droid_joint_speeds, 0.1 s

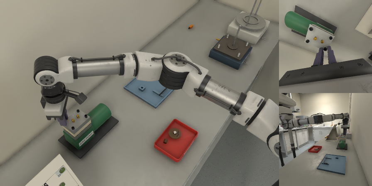R joints 5 96 -87 53 93 -97 -166, 861 247 147, -1 0 -100, -57 82 0, 14. Torso joints 611. Base. Camera 379 533 866, 36 -55 -75, -82 -57 3

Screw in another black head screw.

[0.00, 0.00, 0.01, 0.00, 0.00, 0.00, -0.03, 1.00, 0.000, 0.000, 0.000, 0.00]
